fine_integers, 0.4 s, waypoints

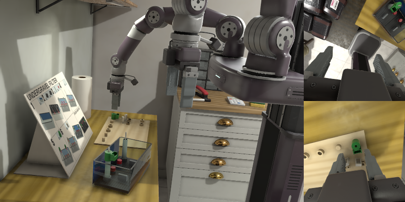R 509 -387 80, 1 1 -100, -12 -99 -1, 45. L 302 300 334, -1 0 -100, 25 -97 0, 94. Base. Camera 398 1010 519, -4 -96 -28, -100 2 9
50918,-38749,8016,-31291,1848,-90,4460,30234,30019,33387,31119,4021,-117,9400,0,0,0

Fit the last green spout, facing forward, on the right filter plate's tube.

51076,-39356,3257,-31406,919,-78,4460,30242,30060,33364,31111,4020,-138,9400,18,11,1
